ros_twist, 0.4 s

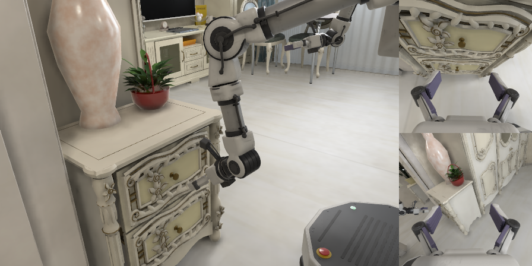R 597 -344 443, 65 75 -14, 70 -66 -28, 96. L 513 366 146, 79 -14 -59, -7 -99 14, 96. Camera -53 1012 687, 60 -68 -41, -76 -65 -3

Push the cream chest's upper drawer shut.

finished: true
